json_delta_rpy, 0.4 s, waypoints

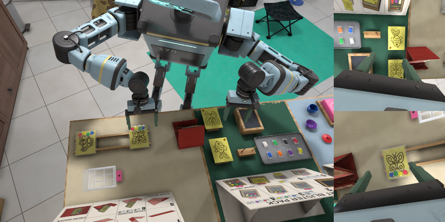R 501 -74 86, 39 15 -91, 37 -93 0, 106. L 426 303 182, 30 5 -95, 14 -99 -1, 74. Base. Camera 946 73 969, -52 -6 -85, -21 98 6

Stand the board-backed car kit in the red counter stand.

{"right": {"position": {"x": 70.7, "y": -129.8, "z": -12.9}, "rotation": {"roll": -8.3, "pitch": 19.5, "yaw": -2.3}}, "left": {"position": {"x": -0.1, "y": 0.2, "z": -0.8}, "rotation": {"roll": 0.0, "pitch": 0.1, "yaw": 0.0}}, "base": {"forward": -0.2, "left": -0.1, "turn_left": 0.0}}
